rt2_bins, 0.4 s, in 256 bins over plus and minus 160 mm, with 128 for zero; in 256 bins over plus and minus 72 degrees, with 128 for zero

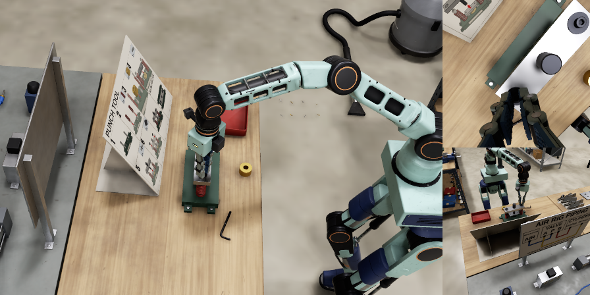R 678 61 1047, 0 0 -100, -60 -80 0, 11. Base. Camera 739 1086 2410, -6 -63 -77, -100 0 8

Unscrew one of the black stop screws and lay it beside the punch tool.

0 128 129 131 128 128 128 255 128 128 128
